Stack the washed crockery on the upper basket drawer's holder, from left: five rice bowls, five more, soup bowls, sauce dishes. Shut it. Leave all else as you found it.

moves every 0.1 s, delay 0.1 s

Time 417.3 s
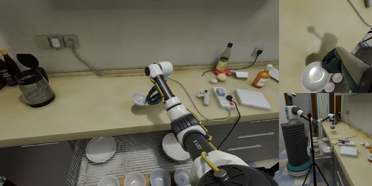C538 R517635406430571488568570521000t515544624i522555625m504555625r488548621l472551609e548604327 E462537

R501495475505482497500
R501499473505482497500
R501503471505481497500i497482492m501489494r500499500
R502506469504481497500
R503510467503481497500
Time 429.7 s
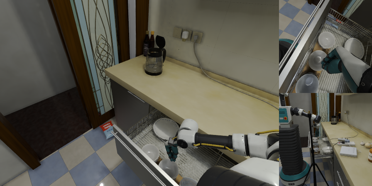C538 R549682341515587453444547568000t515541624i522551626m504550625r487551621l472553610e604586297 E462537

B495499510
Rt501503499
hold
hold
hold
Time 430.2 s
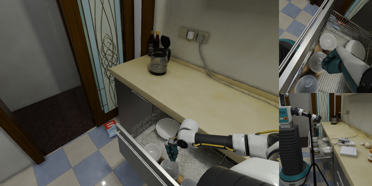C538 R550682341515587453444547568000t515541624i521551626m504550625r487551621l472553610e604586297 E462537

hold
hold
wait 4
R495494514506498502500
R491488529512496504500
R487483540515495506500
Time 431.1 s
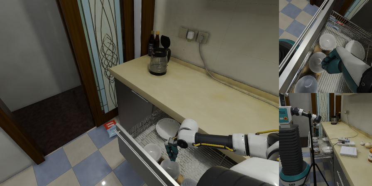C538 R548681345514590458441542570000t515541624i521551626m504550625r487551621l472553609e604585299 E462537

R485481543517494506500
R484479542517494507500
R483477540517495507500
R481474539518495507500t500503499
R480473536518495508500
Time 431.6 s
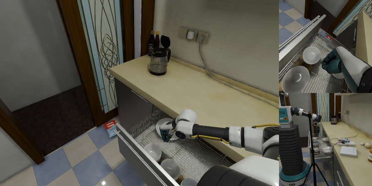C538 R540671368506599487431513571000t515541624i521551626m504550625r487551621l472553610e602586301 E462537

R478471535518495509500
R477471532517495509500t501504499
R474470528516496510500
R471471523516496511500
R465473517515497512500
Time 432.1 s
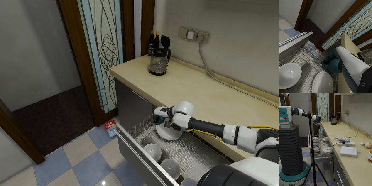C538 R528656386489598517426480564000t515541624i521551626m504550625r487551621l472553609e598593301 E462537

R459478509512497512500t501503499
R453488495507497512500i500498499
R451499483502497510500
R455509472498496507500i500497499
R460514467496495503500
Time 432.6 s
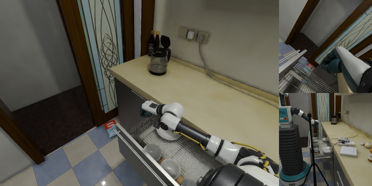C538 R507649387470591530429458556000t515541624i521551626m504550625r487551621l472553610e588611296 E462537

R465518462495494500500t501504499i499496499
R469520459494494498500
R473521456493493496500i499497499
R477521455493492494500t500503499m500500499
R484521454494491492500t500502499i500498499
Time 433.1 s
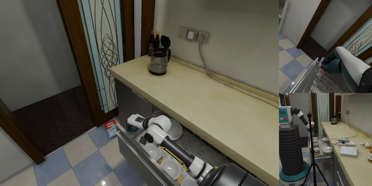C538 R489660367468593518423464553000t515541624i521551626m504550625r487551621l472553609e573628284 E462537

R489522452494490491500t500503499
R495524451494489489500t501504499i500497499
R500524452495489488500
R508523452495489486500m500499500
R514522454496489485500
